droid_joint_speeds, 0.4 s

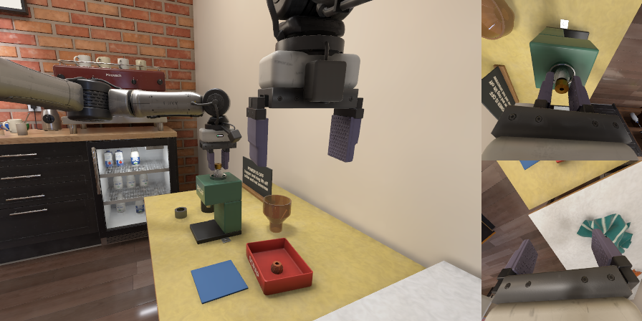R joints 88 7 -79 89 -93 99 1, 500 64 324, 2 3 -100, 98 -19 1, 94. L joints 66 66 -67 91 -100 91 -70, 521 468 210, 0 1 -100, -100 5 0, 28. Torso joints 324. Camera 330 -160 375, 37 90 -23, 92 -38 1

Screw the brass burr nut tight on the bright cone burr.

[0.00, 0.00, 0.00, 0.00, 0.00, 0.00, 0.00, 0.00, -0.07, -0.02, 0.11, -0.01, -0.03, 0.05, 2.09, 0.70, 0.000]
